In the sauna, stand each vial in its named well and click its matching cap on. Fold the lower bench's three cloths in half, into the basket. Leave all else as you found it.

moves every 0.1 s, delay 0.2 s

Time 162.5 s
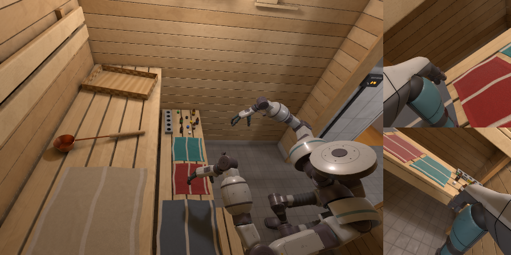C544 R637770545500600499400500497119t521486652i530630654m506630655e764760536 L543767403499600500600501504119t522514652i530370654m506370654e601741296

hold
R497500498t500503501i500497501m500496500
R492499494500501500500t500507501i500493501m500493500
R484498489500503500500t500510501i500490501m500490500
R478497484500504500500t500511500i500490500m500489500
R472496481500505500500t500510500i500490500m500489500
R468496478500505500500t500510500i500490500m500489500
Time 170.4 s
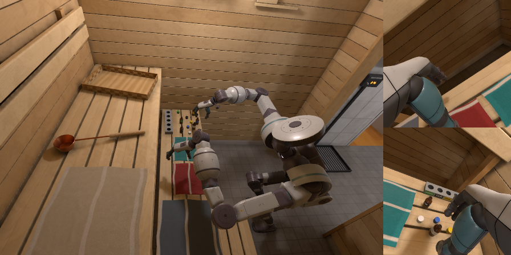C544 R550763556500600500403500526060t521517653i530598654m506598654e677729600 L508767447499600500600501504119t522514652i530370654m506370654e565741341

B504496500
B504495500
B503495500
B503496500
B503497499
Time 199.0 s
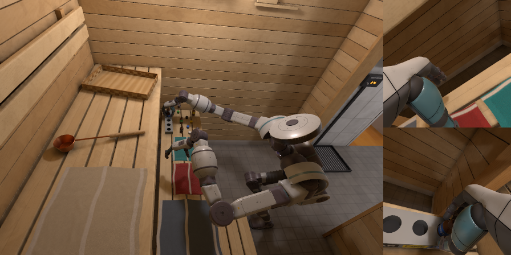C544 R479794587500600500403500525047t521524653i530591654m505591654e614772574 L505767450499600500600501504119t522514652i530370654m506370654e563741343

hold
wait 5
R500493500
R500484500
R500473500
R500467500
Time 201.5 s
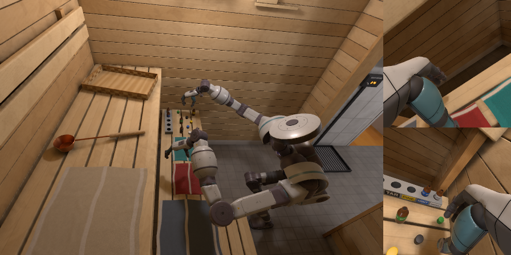C544 R528773604499600500403499526050t521523653i530593655m505594655e655770591 L505767450499600500600501504119t522514652i530370654m506370654e563741343

R525523510
R514536506
R506541503
R502539500
R500532500
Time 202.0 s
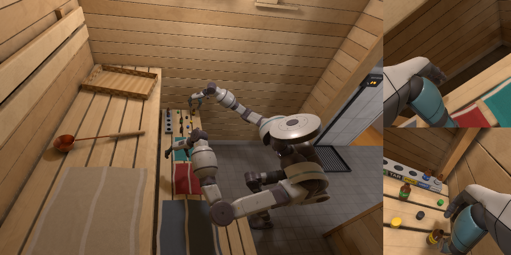C544 R539785608499600500403499526050t521523653i530593655m505594655e666781586 L505767450499600500600501504119t522514652i530370654m506370654e563741343

R500522500
R500514500
R500507500
hold
hold
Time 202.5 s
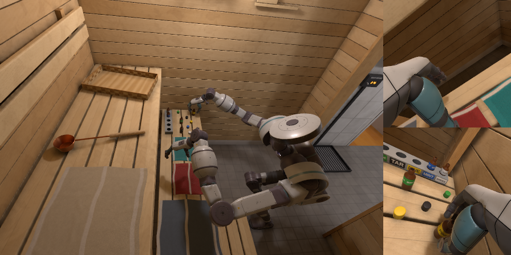C544 R539796608500600500403500526050t521523653i530593655m505594655e668785584 L505767450499600500600501504119t522514652i530370654m506370654e563741343

hold
Rt500503500i500497500m501497500
Rt500505500i500495500m501495500
Rm500495500
Rt500504500i500495500m500495500
Rt500503500i500495500m500495500
Rt500503500i500495500m500495500
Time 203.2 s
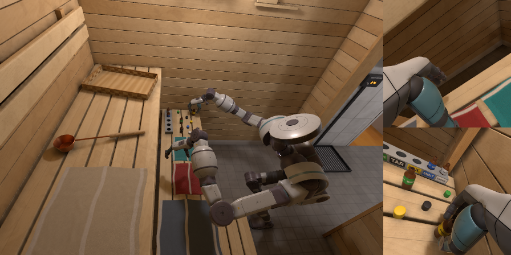C544 R539796608500600500403500526040t521527653i530588655m506588655e668785584 L505767450499600500600501504119t522514652i530370654m506370654e563741343

Rt500503500i500495500m500495500
Rt500503500i500495500m500495500
Rt500504500i500495500m500495500
Rt500504500i500495500m500495500
Rt500500501i500499500m500495500
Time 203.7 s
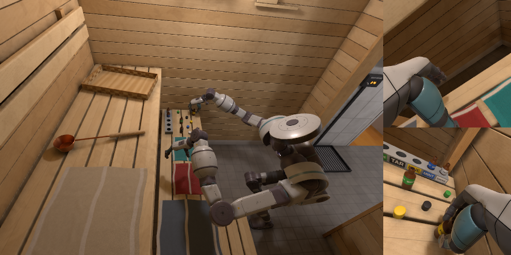C544 R539796608500600500403500526028t521532653i530580655m506580655e668785584 L505767450499600500600501504119t522514652i530370654m506370654e563741343

Rt500499500m500495500
Rt500503499i500497499m500499499
Rt501511497i499492498m500499498
Rt501515497i499490498m500498499
Rm500497499
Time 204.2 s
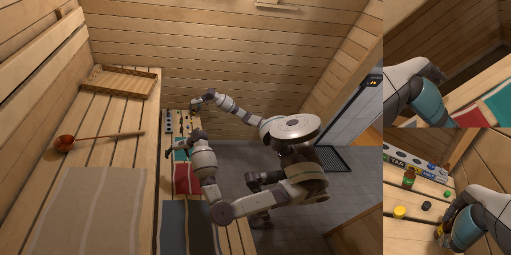C544 R539796608500600500403500526025t521532653i530578655m506577654e668785584 L505767450499600500600501504119t522514652i530370654m506370654e563741343

hold
Ri500491497m500496498
hold
hold
R500493500
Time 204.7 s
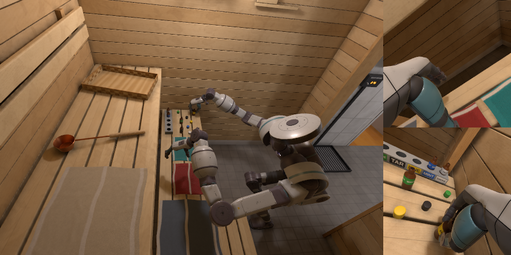C544 R539796608500600500403500526023t521534653i530578655m506577654e668785584 L505767450499600500600501504119t522514652i530370654m506370654e563741343

R500486500t501513497i500490497
R500475500t501514497
R500469500t501515496i499489497
R499462499t501517496i499488497m501496499
R497460498i499488496
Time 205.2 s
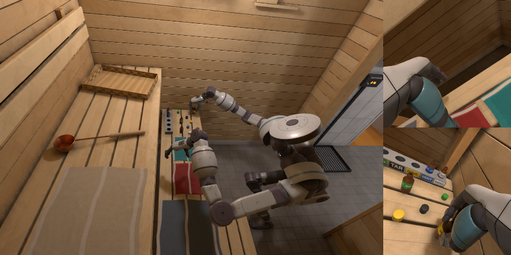C544 R539788608500600500403500526023t521534653i530578655m505576654e666781586 L505767450499600500600501504119t522514652i530370654m506370654e563741343

R491465494i500487496e485481509
R484474490m500495498
R475486485
R468493481
R464498478
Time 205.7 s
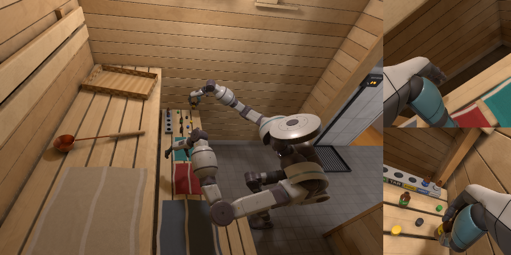C544 R533772604500600500403500526022t521534653i531578655m506576654e659771591 L505767450499600500600501504119t522514652i530370654m506370654e563741343

R463500477
R463500477e468493496
R462500476e464500491
R462501476
R461502476t503517495
